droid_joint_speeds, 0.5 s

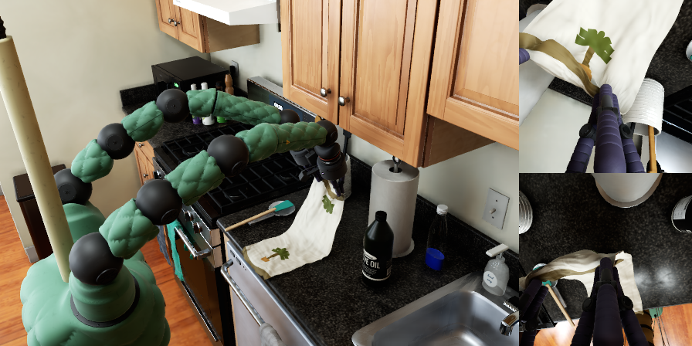R joints -9 59 2 48 -20 55 4, 788 -79 236, 32 9 -94, 20 -98 -3, 2. L joints -13 57 2 57 -27 44 -101, 787 30 237, 43 -9 -90, -71 58 -40, 4. Torso joints 371. Camera -7 -1103 1027, 39 78 -49, 88 -48 -5

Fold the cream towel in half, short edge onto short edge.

[0.00, 0.01, -0.01, -0.02, 0.00, 0.01, -0.01, 1.00, 0.00, 0.01, 0.00, -0.01, -0.02, 0.00, 0.01, 1.00, 0.000]
